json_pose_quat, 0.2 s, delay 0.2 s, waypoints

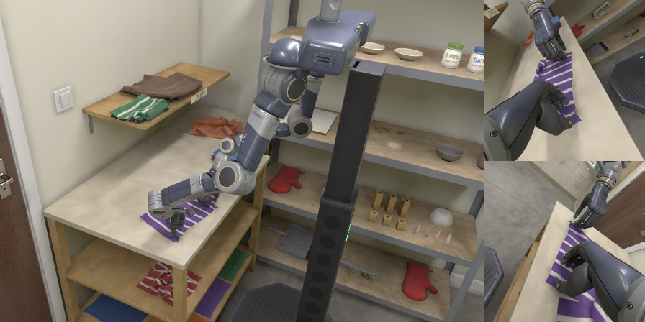R 375 34 837, 1 1 -100, 20 98 1, 35, tips 15 22 125, 21 72 125, 4 72 125, -13 72 121, -27 74 109. L 404 253 838, -1 -2 -100, -18 98 -1, 27, tips 15 -26 124, 21 -68 125, 4 -68 125, -13 -69 121, -28 -70 110. Base. Camera -222 1259 1837, 31 -80 -50, -91 -40 7
{"right": {"position": [0.375, 0.034, 0.837], "rotation": [0.004, 0.102, 0.995, 0.005], "gripper": 0.035, "thumb": [0.015, 0.022, 0.125], "index": [0.021, 0.072, 0.125], "middle": [0.004, 0.072, 0.125], "ring": [-0.013, 0.072, 0.121], "little": [-0.027, 0.074, 0.109]}, "left": {"position": [0.404, 0.253, 0.838], "rotation": [0.004, 0.092, -0.996, 0.008], "gripper": 0.027, "thumb": [0.015, -0.026, 0.124], "index": [0.021, -0.068, 0.125], "middle": [0.004, -0.068, 0.125], "ring": [-0.013, -0.069, 0.121], "little": [-0.028, -0.070, 0.110]}, "base": [0.000, 0.000, 0.000]}

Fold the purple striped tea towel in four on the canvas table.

{"right": {"position": [0.371, 0.037, 0.825], "rotation": [0.003, 0.104, 0.995, 0.005], "thumb": [0.015, 0.021, 0.125], "index": [0.021, 0.072, 0.126], "little": [-0.028, 0.074, 0.109]}, "left": {"position": [0.404, 0.253, 0.824], "rotation": [0.003, 0.096, -0.995, 0.009], "middle": [0.004, -0.069, 0.125], "little": [-0.027, -0.071, 0.109]}}
